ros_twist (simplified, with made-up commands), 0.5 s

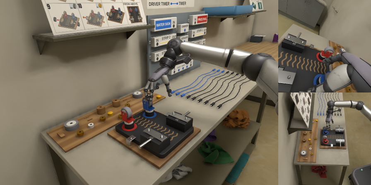R 461 -375 119, -20 18 -96, 73 68 -2, 71, tips 13 -2 105, 19 81 107, 5 83 105, -8 34 55. Base. Camera 247 249 426, 40 -82 -40, -91 -42 -5

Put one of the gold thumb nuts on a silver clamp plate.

twist: {linear: {x: 0.140, y: -0.052, z: -0.018}, angular: {x: -0.18, y: -0.08, z: -0.81}}
gripper: {position: 0.056}
thumb: {thumb_x: 0.000, thumb_y: 0.014, thumb_z: 0.000}
index: {index_x: 0.000, index_y: -0.012, index_z: 0.000}
middle: {middle_x: 0.000, middle_y: -0.014, middle_z: -0.001}
ring: {ring_x: 0.000, ring_y: 0.000, ring_z: 0.000}
cmd_vel: {linear: {x: 0.000, y: 0.000}, angular: {z: 0.000}}
